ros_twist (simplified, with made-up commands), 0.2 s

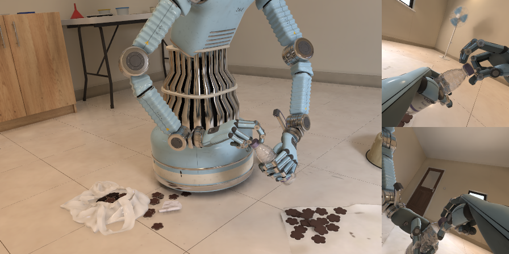R 441 -201 319, 53 49 -69, 71 19 68, 42, tips 16 59 128, 26 118 128, 7 118 127, -10 63 72, -21 61 62. L 461 -170 228, -58 -62 -53, -74 67 2, 6, tips 16 -71 128, 26 -99 128, 7 -89 128, -11 -98 122, -28 -126 107. Camera 1053 -1039 739, -69 64 -32, 70 71 -7

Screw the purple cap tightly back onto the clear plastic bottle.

right_twist: {linear: {x: 0.000, y: 0.000, z: 0.000}, angular: {x: 0.00, y: 0.00, z: 0.00}}
right_gripper: {position: 0.041}
right_thumb: {thumb_x: -0.002, thumb_y: 0.006, thumb_z: 0.000}
right_index: {index_x: 0.001, index_y: -0.008, index_z: -0.001}
right_middle: {middle_x: 0.000, middle_y: -0.008, middle_z: 0.001}
right_ring: {ring_x: 0.000, ring_y: 0.000, ring_z: 0.000}
right_little: {little_x: 0.000, little_y: 0.000, little_z: 0.000}
left_twist: {linear: {x: 0.000, y: 0.000, z: 0.000}, angular: {x: 0.00, y: 0.00, z: 0.00}}
left_gripper: {position: 0.000}
left_thumb: {thumb_x: 0.000, thumb_y: 0.000, thumb_z: 0.000}
left_index: {index_x: 0.000, index_y: 0.000, index_z: 0.000}
left_middle: {middle_x: 0.000, middle_y: 0.000, middle_z: 0.000}
left_ring: {ring_x: 0.000, ring_y: 0.000, ring_z: 0.000}
left_little: {little_x: 0.000, little_y: 0.000, little_z: 0.000}
